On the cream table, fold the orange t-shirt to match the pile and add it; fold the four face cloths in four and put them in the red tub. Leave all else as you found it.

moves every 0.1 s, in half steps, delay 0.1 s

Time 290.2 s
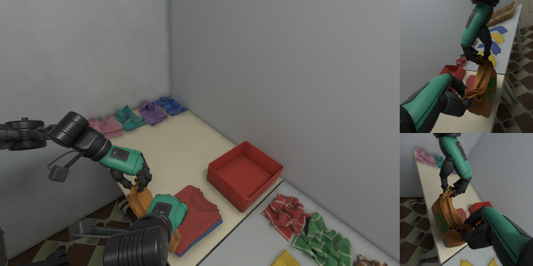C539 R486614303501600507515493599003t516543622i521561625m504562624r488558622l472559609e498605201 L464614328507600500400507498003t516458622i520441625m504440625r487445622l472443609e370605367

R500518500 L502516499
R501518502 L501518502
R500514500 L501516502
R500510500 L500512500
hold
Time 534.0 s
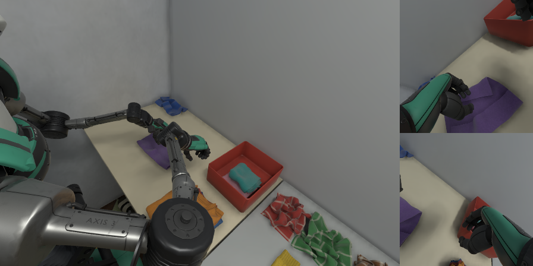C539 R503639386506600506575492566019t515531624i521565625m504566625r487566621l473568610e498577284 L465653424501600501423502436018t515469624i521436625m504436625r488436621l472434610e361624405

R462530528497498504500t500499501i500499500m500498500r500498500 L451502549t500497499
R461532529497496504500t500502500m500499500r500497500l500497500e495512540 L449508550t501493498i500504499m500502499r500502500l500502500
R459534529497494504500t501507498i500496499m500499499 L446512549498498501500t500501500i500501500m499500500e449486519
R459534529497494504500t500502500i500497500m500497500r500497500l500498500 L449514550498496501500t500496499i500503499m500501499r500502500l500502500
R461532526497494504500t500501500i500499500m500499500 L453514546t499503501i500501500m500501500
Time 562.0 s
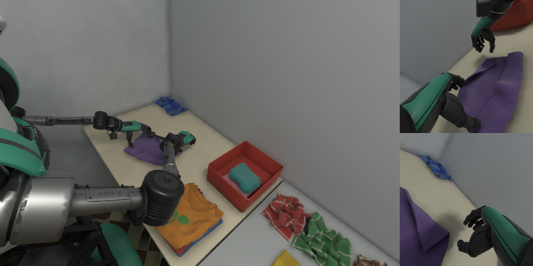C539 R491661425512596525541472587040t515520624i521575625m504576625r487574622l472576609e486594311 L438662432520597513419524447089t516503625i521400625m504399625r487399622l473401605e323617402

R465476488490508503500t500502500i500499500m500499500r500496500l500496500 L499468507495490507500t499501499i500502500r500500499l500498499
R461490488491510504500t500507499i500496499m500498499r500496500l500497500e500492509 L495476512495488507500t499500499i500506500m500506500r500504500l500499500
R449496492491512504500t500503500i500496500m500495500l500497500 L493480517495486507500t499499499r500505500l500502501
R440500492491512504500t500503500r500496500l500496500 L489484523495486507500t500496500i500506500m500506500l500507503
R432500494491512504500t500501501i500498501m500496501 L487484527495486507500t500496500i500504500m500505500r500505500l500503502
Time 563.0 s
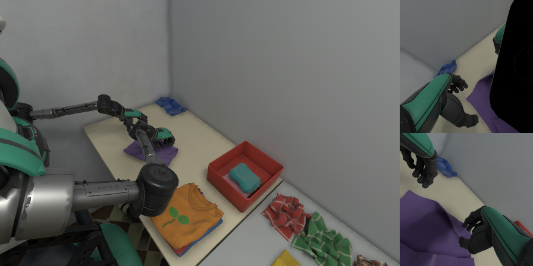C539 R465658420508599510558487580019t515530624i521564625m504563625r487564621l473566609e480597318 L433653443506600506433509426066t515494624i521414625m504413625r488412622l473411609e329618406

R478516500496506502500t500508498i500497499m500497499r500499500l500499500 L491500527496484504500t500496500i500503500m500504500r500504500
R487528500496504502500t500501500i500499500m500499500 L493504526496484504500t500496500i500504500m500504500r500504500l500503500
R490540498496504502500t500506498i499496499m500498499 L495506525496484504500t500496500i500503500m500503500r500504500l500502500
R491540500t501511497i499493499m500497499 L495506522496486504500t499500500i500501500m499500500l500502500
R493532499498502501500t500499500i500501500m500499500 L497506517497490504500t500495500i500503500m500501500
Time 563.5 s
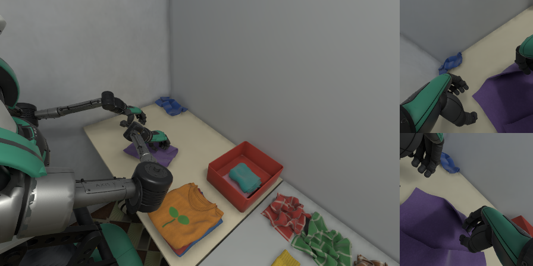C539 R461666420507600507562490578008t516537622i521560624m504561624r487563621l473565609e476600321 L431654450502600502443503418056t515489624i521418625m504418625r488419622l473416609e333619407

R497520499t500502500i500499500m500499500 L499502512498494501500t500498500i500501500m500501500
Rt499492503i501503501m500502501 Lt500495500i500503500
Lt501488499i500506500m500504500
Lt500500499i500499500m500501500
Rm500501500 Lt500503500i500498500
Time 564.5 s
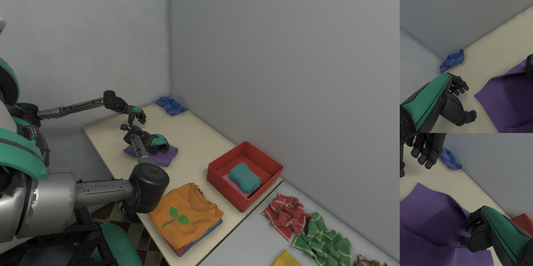C539 R461669420506600507562491578015t515532624i521562625m504562625r487563621l473565609e475601321 L431655451501600501445502416051t515486624i521420625m504420625r488419622l473417609e334619407

hold
R499506498t501499500
R501504497
hold
L500500500
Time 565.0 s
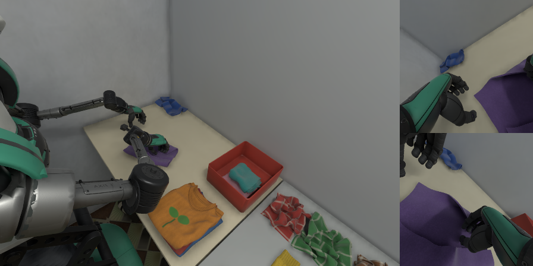C539 R461669420506600507562491578015t515532624i521562625m504562625r487563621l473565609e475601321 L431655451501600501445502416051t515486624i521420625m504420625r488419622l473417609e334619407

R500502500
Rt501498500
hold
Rt501498501
hold
Rt501497501i500502500m500502500r500501500l500501500
R500504500501500502500t501496500i500503500r500502500l500502500
R503504501i500501500m500501500r500501500l500501500
R503502501t501493500i500503500m500503500r500503500l500503500
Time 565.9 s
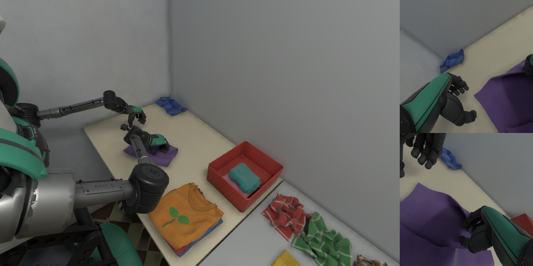C539 R461669421506600507562491578018t515530624i521564625m504564625r487564621l473567609e475601321 L431655451501600501445502416051t515486624i521420625m504420625r488419622l473417609e334619407

R504502503499500503500t501494501i500501500m500501500r500501500l500501500
R504502503t501491501i500505500m500505500r500505500l500504500
R504502503498500501500t501493501i500502500m500502500r500502500l500502500
R504504503498500501500t501490500i500505500m500505500r500505500l500505500
R504504504496500502500t500493500i500501500m500501500r500501500l500502500
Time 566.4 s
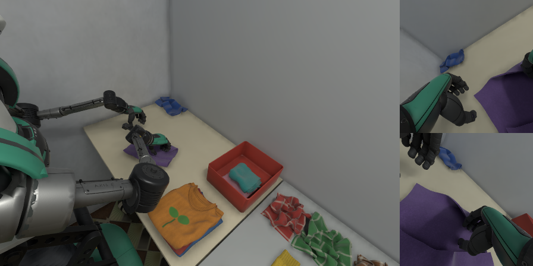C539 R462669422504600506562492578029t516523624i521568625m504568625r487569622l472570609e475601322 L431655451501600501445502416051t515486624i521420625m504420625r488419622l473417609e334619407

R504502504t500490500i500505500m500505500r500505500l500505500
R502502504t500493501i500502500m500502500r500502500l500502500
R502502504t500491500i500506500m500506500r500506500l500505500
R504504503498500501500t500495500i500502500m500502500r500502500l500502500
R504504503498502501500t500492500i500505500m500505500r500505500l500505500
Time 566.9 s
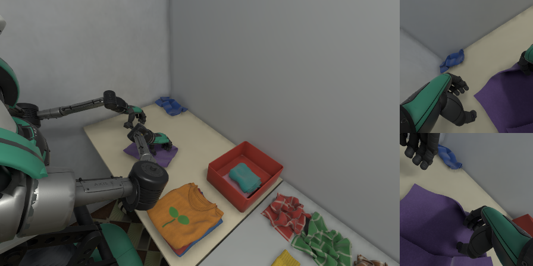C539 R463669423503600505562494578044t516515624i521574625m504574625r487575622l472576609e474600323 L431655451501600501445502416051t515486624i521420625m504420625r488419622l473417609e334619407

R504502503498506501500t500495500i500502500m500502500r500502500l500503500
R505502502500508500500t499492500i500505500m500505500r500505500l500505500
R505502502500510500500t500496500i500502500m500502500r500502500l500502500
R505502502500510500500t500494500i500505500m500505500r501505500l500504500
R504502500500508500500t500497500i499502500m500502500r501502500l500502500
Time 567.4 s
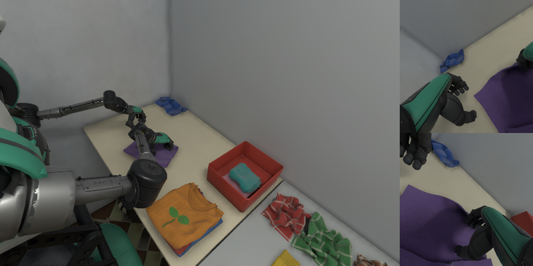C539 R464669423503600504567495574055t515509624i522579625m504579625r487579622l472581609e473601325 L431655451501600501445502416051t515486624i521420625m504420625r488419622l473417609e334619407

R505502502500508500500t500494500i499505500m500505500r500505500l501503500
R505504502500508500500t500497500i500502500m500502500r500502500l500503500
R505504502500508500500t500495500i500506500m500505500r500505500l501503500
R504502500500508500500t500498500i500502500m500502500r500502500l500504500
R506502499500510500500t500495500i500505500m500505500r500505500l500505500
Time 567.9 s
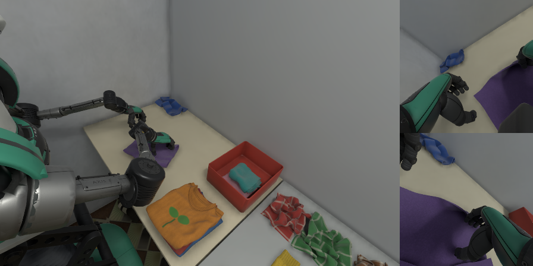C539 R465669424503600503572496569066t515504624i521585625m504585625r488585622l473587609e471601326 L431655451501600501445502416051t515486624i521420625m504420625r488419622l473417609e334619407

R507502501500510500500t500498500i500502500m500502500r500502500l500501500
R505504502500510500500t500494500i500505500m500506500r500506500l500504499
R504504500500508500500t500498500i500502500m500502500r500502500l500502499
R506502499500508500500t501495500i500505500m500505500r500505500l499507497
R506502499500508500500t501498500i500502500m500502500r500502500l500504499
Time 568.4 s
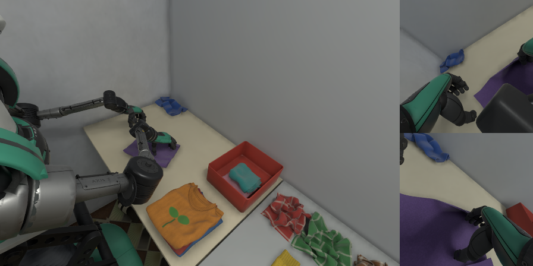C539 R467669424502600503577496563076t515499624i521590625m504590625r488590622l473590609e470601327 L431655451501600501445502416051t515486624i521420625m504420625r488419622l473417609e334619407

R507504501500510500500t501495500i500505500m500506500r500505500l499507497
R504504500500510500500t501498500i500502500m500502500r500502500l499504498
R506502499500508500500t501495499i500505500m500506500r500505500l500505498
R506502499500508500500t501498500i500502500m500503500r500502500l500501500
R507504501500508500500t501495499i500505500m500506500r500505500l500503499
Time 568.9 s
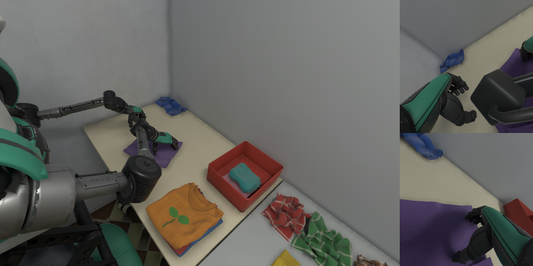C539 R469669424502600502582497557087t515494624i521596625m504596625r487596622l472597606e469601328 L431655451501600501445502416051t515486624i521420625m504420625r488419622l473417609e334619407

R504502500500508500500t501498500i500502500m500501500r500501500l500501500
R506502499500510500500t501496500i500505500m500506500r500505500l500504498
R506502499500510500500t501499500i500503500m500502500r500501500l500501499
R506502499500508500500t502498499i500505499m500508499r500506500l500504498
R506504499499508498500t502501500i500501500m500505500r500502500l500502499
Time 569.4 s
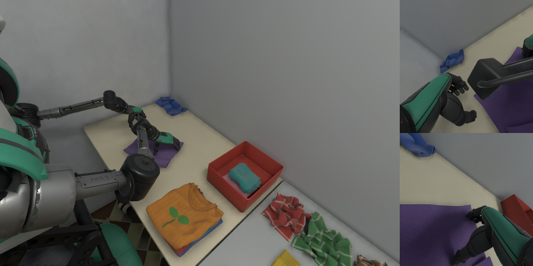C539 R470669424502600502586498551096t515490624i521602625m504601625r487601622l472600605e467601329 L431655451501600501445502416051t515486624i521420625m504420625r488419622l473417609e334619407

R508502498499508498500t502497499i500504499m500510500r500506500l500504498
R508502498500510500500t501497499m500508500l500503499
hold
Rm500503499
Rt501501500
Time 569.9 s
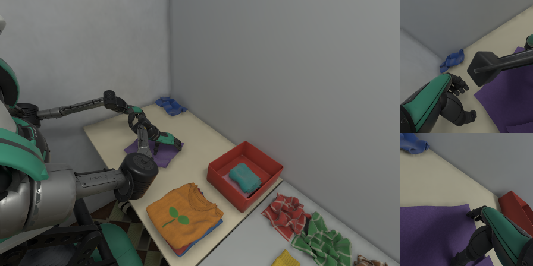C539 R471670424502600501589498546096t516487622i521606624m504611625r487607622l472603603e466601330 L431655451501600501445502416051t515486624i521420625m504420625r488419622l473417609e334619407

Rt501502500m500500499
Rt500503500m500498500
Rt500504501
Rt500504501m500497501
Rm500497501
Rm500497501
Rt500502500m500497500
hold
Rm500498500
hold
Rt499502501
hold
hold
Rt499501500
Rm500500501
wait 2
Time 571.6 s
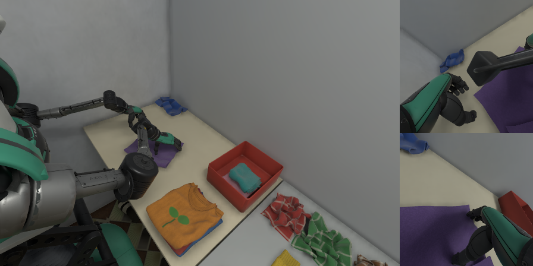C539 R471670424502600501589498546096t516491623i521606624m504606626r487607622l472603603e466601330 L431655451501600501445502416051t515486624i521420625m504420625r488419622l473417609e334619407

hold
hold
hold
Rm500501499
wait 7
Rm499500500
hold
hold
hold
Rm500500501
hold
Rm501500501
hold
Rm501500500
hold
hold
Rm500499499
hold
hold
hold
hold
hold
hold
Rm500500501
hold
hold
hold
